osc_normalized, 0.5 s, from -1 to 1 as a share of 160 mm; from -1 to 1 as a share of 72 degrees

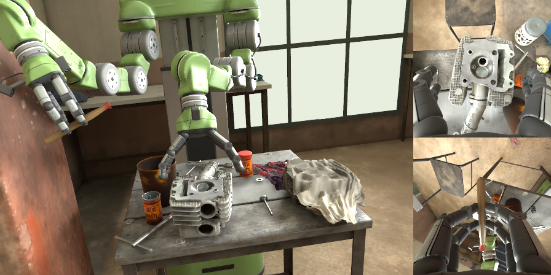R 669 -311 260, 28 40 -87, -92 -13 -36, 7, tips 18 -12 146, 18 11 146, -18 11 146, -18 -12 145. L 680 -57 113, 45 -3 -89, -8 -100 0, 126, tips 18 87 138, 18 -86 139, -18 -87 138, -18 87 138. Base. Camera 1329 -97 398, -95 9 -29, 12 99 -9

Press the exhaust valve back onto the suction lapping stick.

[0.000, 0.000, 0.000, 0.000, 0.000, 0.000, 1.00, 0.000, 0.000, 0.000, 0.000, 0.000, 0.000, 0.000, 0.000, 0.000, 0.000, 0.000, 0.000, -0.046, 0.000, 0.086, 0.000, 0.000, 0.000, -1.00, 0.000, 0.000, 0.000, 0.000, 0.000, 0.000, 0.000, 0.000, 0.000, 0.000, 0.000, 0.000, 0.000, 0.000, 0.000]
